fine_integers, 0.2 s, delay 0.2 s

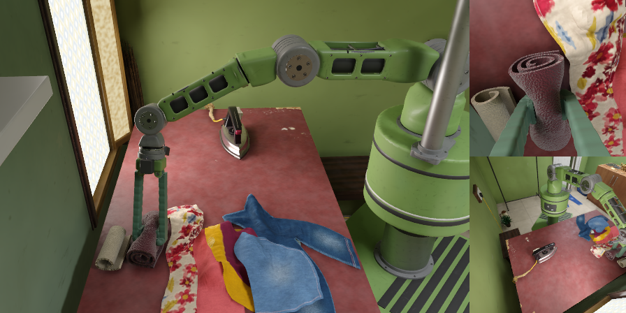R 497 703 821, -19 30 -94, -81 -58 -2, 37. Camera -276 1202 1638, 57 -62 -54, -74 -67 -1
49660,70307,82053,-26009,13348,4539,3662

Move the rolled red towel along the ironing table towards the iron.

49702,69994,84251,-26028,13363,4549,3450
